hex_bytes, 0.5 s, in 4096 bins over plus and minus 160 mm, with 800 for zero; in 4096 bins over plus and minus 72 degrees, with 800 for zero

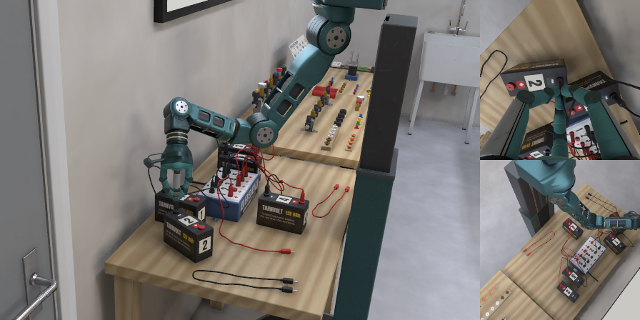R -138 733 1438, 0 100 0, -12 0 99, 4, tips 0 -10 152, 9 5 153, -9 5 153. Base. Camera 888, 3 39 92, 100 -6 0

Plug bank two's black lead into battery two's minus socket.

8037F088B800800800FF98008538067FB8007F48127F47FE800800800
